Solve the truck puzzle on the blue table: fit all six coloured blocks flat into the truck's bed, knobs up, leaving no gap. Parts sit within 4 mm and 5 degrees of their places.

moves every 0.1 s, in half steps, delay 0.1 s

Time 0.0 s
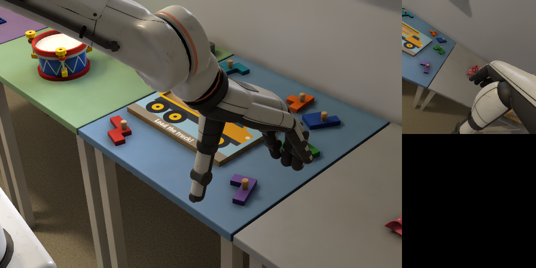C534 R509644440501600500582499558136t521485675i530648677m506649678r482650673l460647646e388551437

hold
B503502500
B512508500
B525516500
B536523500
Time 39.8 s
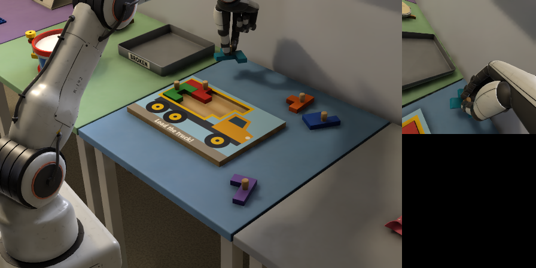C534 R513692648499600502532499595004t522552676i533575677m509581678r486560580l469559573e447610532

R494498472498536499500
R493498474498536499500
R492496475498536499500
R493496474498536499500
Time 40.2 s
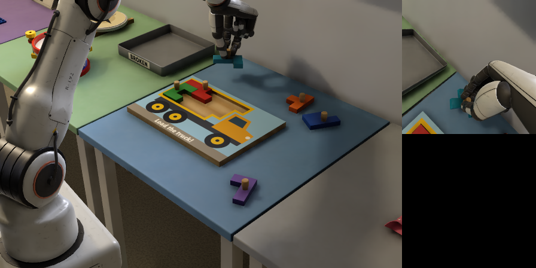C534 R512693642500600502557499582004t522552676i533575677m509581678r485561580l469559572e441604528

R494498472498536499500
R494498472498536499500
R494498472498536499500
R493498474497536500500t499509497i500498500m499493497
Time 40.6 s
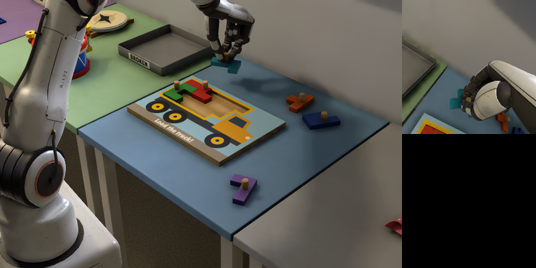C534 R510693637500600502577499563004t522552676i533575677m509581678r485561580l469559572e436601526

R493498474497538500500
R494498472497538498500
R494498472497536498500
R494498472497536500500
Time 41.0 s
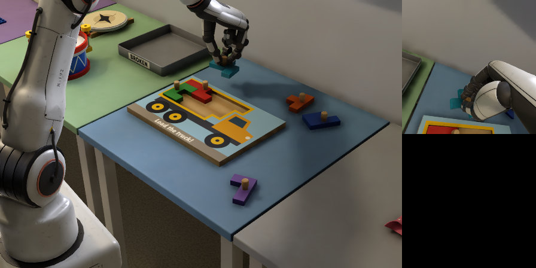C534 R509692631500600502592499539004t521553676i533575678m509581678r485561580l469559572e433600525

R493498474497536500500
R493498474497536500500
R494498472497538500500
R494498472497538500500
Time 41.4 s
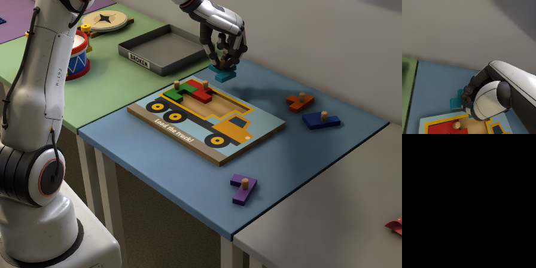C534 R508693626500600502599500513004t521553676i533575678m509581678r485561580l469559572e431600526

R494500472497536500500
R494500472497536500500
R494498472497536500500
R491498473497536500500
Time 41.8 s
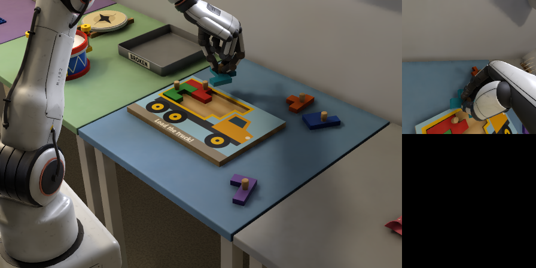C534 R506693620500600501599500484004t521553676i533575678m509581678r485561580l469559572e431601529

R491498473499538502500
R493500474499538502500
R494500472497536500500
R494500472497536500500
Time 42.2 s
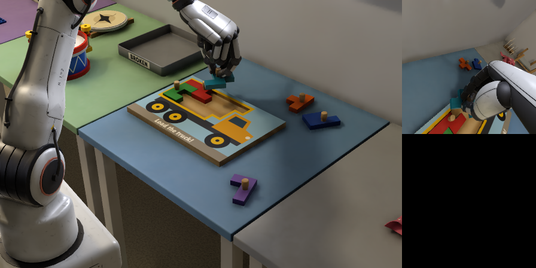C534 R505692614501600502590500457004t521553676i533575678m509581678r485561580l469559572e432603531

R494500472499538502500
R492500471499538502500
R491498473499536502500
R493500474499536502500
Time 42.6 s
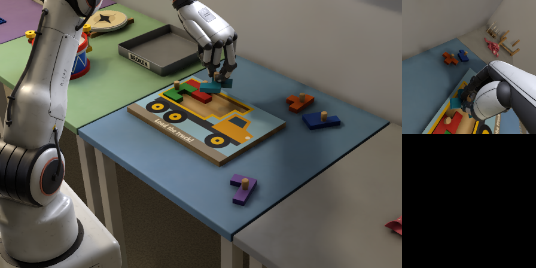C534 R504692609501600501575500434004t521553676i533575678m509581678r485561580l469559572e433605534

R494500472499538502500
R494500472498538503500
R494500472498536503500
R494500472499536502500
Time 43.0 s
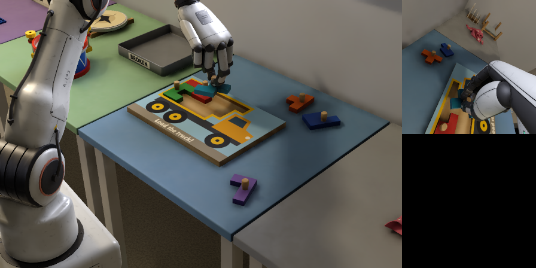C534 R502692603501600501554500416004t521553676i533575678m509581678r485561580l469559572e436608537

R491502473499536502500
R493506474499536502500
R494516475499530502500
R495530481499524502500
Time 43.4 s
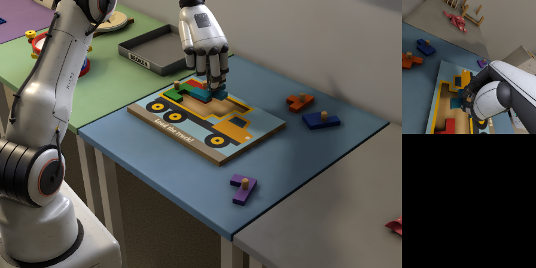C534 R501693598501600501529500404004t521553676i533575678m509581678r485561580l469559572e439611538

R497534488499516502500
R498528493t498507498i500500499
R498514496t498508497i500499499m500492496
R500506497500500500500t498505499i500501500m500493497
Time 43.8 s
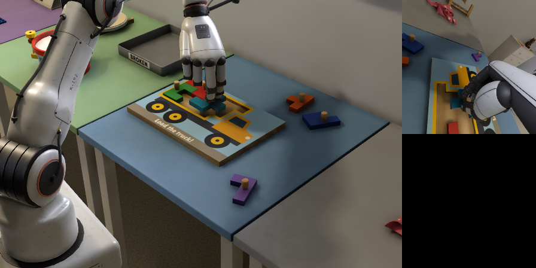C534 R500700595500600500517500401004t521552676i533575678m509581678r485561580l469559572e441613539

hold
R500498497
Rt498507498i500499500m500494497
R501498498
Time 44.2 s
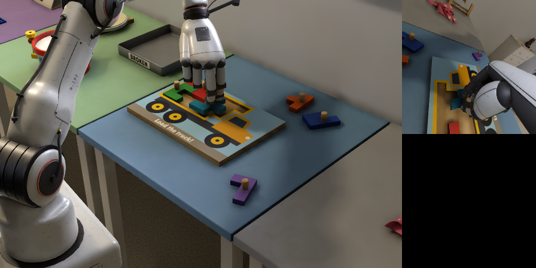C534 R500701595500600500517500401005t521551677i533576678m509581678r485561580l469559572e441613539

R504502501497502500500
R504504501
R503506500t499508497m499493497
R500506500
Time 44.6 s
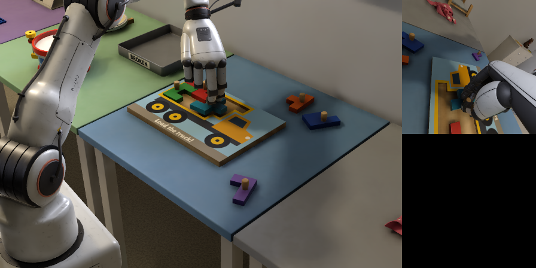C534 R501702596500600498516498401005t520551677i534575678m509581678r485561580l469559572e442615541

R499504502
R499504502
R500504500t499508498
R500506497
